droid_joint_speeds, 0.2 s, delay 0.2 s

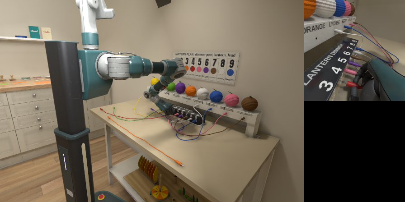R joints 89 29 -128 96 -116 102 14, 517 -245 18, 36 -30 -88, -38 -91 16, 1, tips 17 35 106, 19 56 108, 7 45 63, -10 43 56, -22 41 51. Torso joints 701. Base. Camera -493 -642 442, 84 47 -29, 49 -87 2

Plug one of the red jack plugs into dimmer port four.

[0.00, 0.01, 0.00, -0.02, -0.01, -0.01, -0.02, 1.00, 0.000, 0.000, 0.000, 0.000, 0.000, 0.000, 0.000, 0.000, 0.000, 0.000, 0.000, 0.000, 0.000, 0.000, 0.000, 0.000, 0.000, 0.000, 0.00]
